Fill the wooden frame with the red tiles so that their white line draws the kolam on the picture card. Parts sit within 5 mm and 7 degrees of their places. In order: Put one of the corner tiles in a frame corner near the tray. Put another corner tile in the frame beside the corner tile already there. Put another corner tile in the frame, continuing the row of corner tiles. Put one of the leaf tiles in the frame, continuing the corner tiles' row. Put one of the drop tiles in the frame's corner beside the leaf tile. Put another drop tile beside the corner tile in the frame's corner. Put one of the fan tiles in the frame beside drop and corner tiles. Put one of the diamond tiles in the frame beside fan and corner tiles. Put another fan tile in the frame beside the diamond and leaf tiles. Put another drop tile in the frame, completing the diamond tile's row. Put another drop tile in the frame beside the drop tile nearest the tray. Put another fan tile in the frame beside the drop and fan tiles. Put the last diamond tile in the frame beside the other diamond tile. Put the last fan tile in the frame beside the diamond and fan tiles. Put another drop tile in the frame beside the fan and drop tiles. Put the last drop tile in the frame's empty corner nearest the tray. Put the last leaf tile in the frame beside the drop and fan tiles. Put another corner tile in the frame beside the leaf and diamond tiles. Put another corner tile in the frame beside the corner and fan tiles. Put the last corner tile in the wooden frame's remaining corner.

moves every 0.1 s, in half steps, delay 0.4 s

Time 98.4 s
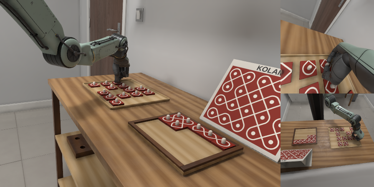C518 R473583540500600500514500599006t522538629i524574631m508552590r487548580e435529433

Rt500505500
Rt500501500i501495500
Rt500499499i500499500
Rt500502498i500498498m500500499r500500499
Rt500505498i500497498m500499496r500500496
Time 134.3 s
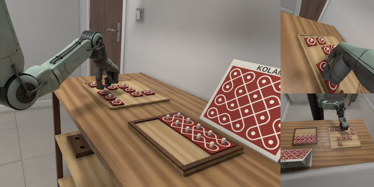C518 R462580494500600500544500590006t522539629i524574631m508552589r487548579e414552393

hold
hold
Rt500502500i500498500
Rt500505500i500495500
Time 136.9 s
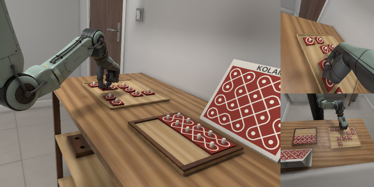C518 R464576490500600500544500590000t522542629i525569631m508553580r487550571e415552392

R560496418i501495497m500501497
R562498419t501506498i501494497r500501498
R562502419m500501498
R562504416
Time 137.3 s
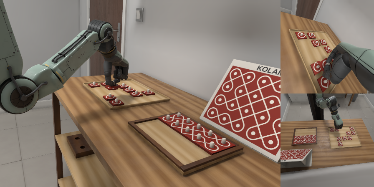C518 R475569475500600500547500588000t522542629i524569631m508553580r487550571e416552388

R560506418
R562504419500502500500
R562504419
R562504419497502500500
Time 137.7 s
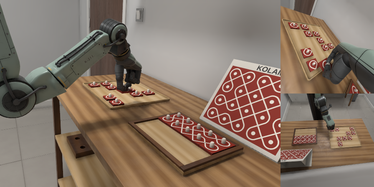C518 R489568457500600501547499588000t522542629i524568630m508554577r487552568e418553384

R560508418497504500500
R557510420
R550514433499504499500
R539518448499504499500
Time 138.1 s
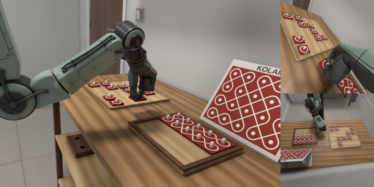C518 R502569439500600501547499588000t522543629i524568630m508554576r487552568e422552381

R524520467
R512518484
R505514493t501505498i501495497
R501508499t501503499i501497498
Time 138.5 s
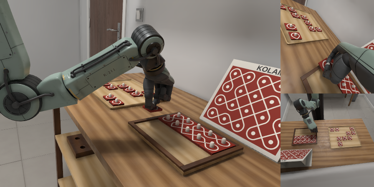C518 R515571422500600501550499587000t522543629i524568630m508554576r487552568e428551379

Rt501502499m500499502r500499501
Ri500497499m500499503r500499502
Rm500499503r500499503
R500500500500502500500m500499502
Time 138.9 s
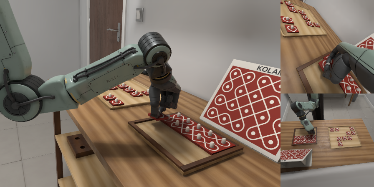C518 R519575417500600500550500586000t522543629i524568630m508554576r487552568e429551377

hold
hold
R497512506503496497500
R492522510506494497500
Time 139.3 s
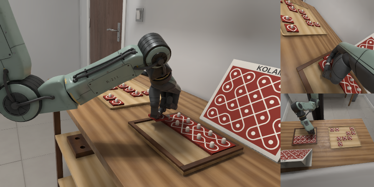C518 R519575417500600500550500586000t523542629i524569631m508553579r487551570e429551378

R494524505t500503499m500500501
R499522501501500499500r500500501
R499518501501500499500
R500510503
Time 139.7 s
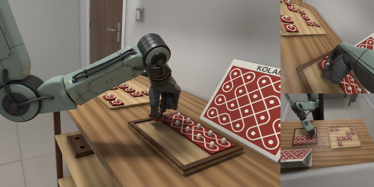C518 R518577417501600501550499587000t523542629i524569631m509553580r487551571e428551377

R503504506
R502502509
R501502507
R500502503
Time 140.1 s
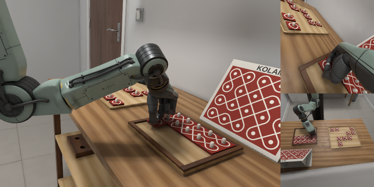C518 R518581418502600503549496587000t522542629i524569631m509553580r487550572e425552377

hold
hold
Rt500501500i500498499
Rt500500501i500499500
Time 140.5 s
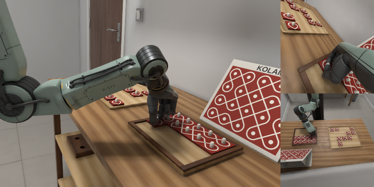C518 R518582419502600503549496587000t522542629i524569631m509553580r487551572e426552377

Rt500499500i500501500
hold
Rt500499500i500501500
Rt500498500i500502500
Rt500496500i499504500
Rt500495500i499504500
Ri499504500
hold
R500496500m499500509r500498508
R500490500t501500500i500499500
